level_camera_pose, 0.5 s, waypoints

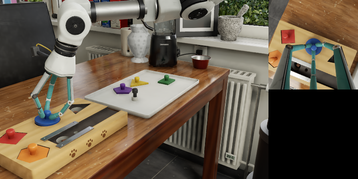R -258 366 767, -36 93 7, 64 19 74, 15, tips 0 -12 198, 13 7 198, -12 8 198. Base. Camera 430, 0 35 94, 100 0 0
R435592442464593507564519574015t500500500i500500500m500500500 B500500500

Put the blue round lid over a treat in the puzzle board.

R435593442464593508564519574000t500512496i478489491m519490492
